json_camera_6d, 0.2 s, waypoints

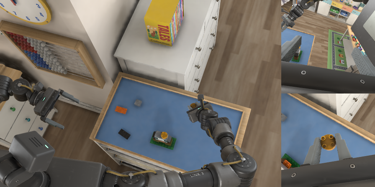R 259 62 1522, -16 -26 95, 90 -43 4, 31. L -280 78 1217, 90 44 -3, -41 81 -42, 110. Camera 1615, -15 -41 -90
{"right": {"position": [0.259, 0.062, 1.522], "rotation": [-0.397, -0.867, -0.301, 0.904, -0.426, 0.037], "gripper": 0.031}, "left": {"position": [-0.280, 0.078, 1.217], "rotation": [0.162, -0.392, -0.905, -0.409, 0.808, -0.424], "gripper": 0.110}}

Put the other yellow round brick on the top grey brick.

{"right": {"position": [0.191, 0.105, 1.513], "rotation": [-0.571, -0.755, -0.323, 0.751, -0.639, 0.167], "gripper": 0.000}, "left": {"position": [-0.281, 0.078, 1.217], "rotation": [0.162, -0.391, -0.906, -0.408, 0.809, -0.423], "gripper": 0.110}}
